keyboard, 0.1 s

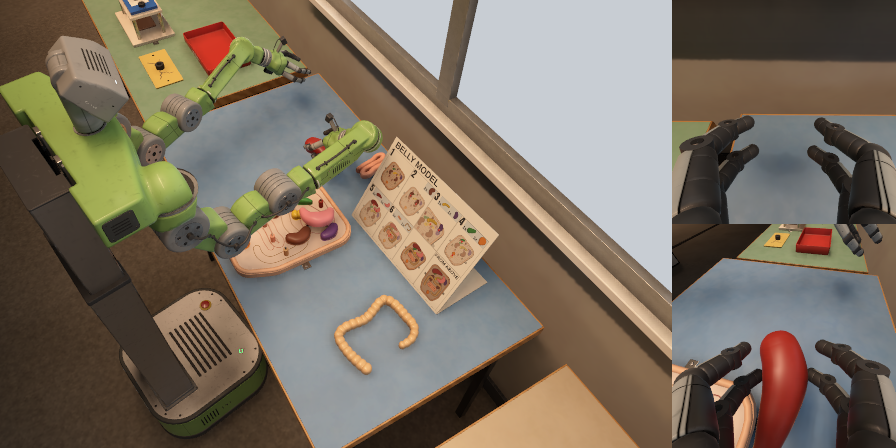R -56 1187 1232, -55 64 54, 70 0 71, 71, tips 18 -44 147, 18 43 147, -18 33 148, -18 -32 148. L -135 1173 1606, 71 59 39, 48 1 -88, 66, tips 18 41 147, 18 -41 147, -18 -38 147, -18 37 147. Base. Camera 1316, 0 79 61, 100 0 0

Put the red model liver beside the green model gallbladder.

R> w1 L> f1 w1 x1
